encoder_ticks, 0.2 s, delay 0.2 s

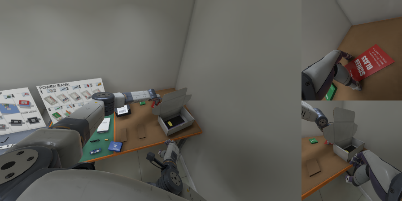R joints 4 20 -72 128 -41 -88 101, 339 19 101, 34 39 -86, 89 -42 17, 40, tips 15 20 124, 21 74 125, 4 74 125, -12 75 122, -27 77 109. L joints 64 22 -90 55 45 -40 51, 714 163 18, 0 0 -100, -100 4 0, 96, tips 15 9 124, 24 -102 126, 6 -102 126, -10 -40 66, -21 -39 59. Torso joints 782. Base. Camera 126 25 692, 66 22 -72, 31 -95 0
2091,2275,1230,3501,1586,1049,3196,40,15,20,124,21,74,125,4,74,125,-12,75,122,-27,77,109,2773,2303,1025,2670,2558,1594,2633,96,15,9,124,24,-102,126,6,-102,126,-10,-40,66,-21,-39,59,782,0,0,2048

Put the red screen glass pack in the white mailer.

2091,2274,1232,3501,1589,1050,3195,39,15,20,124,21,74,125,4,74,125,-12,75,122,-27,77,109,2765,2295,1026,2652,2556,1605,2630,96,15,9,125,24,-102,126,6,-102,126,-10,-40,66,-21,-39,60,781,0,0,2048
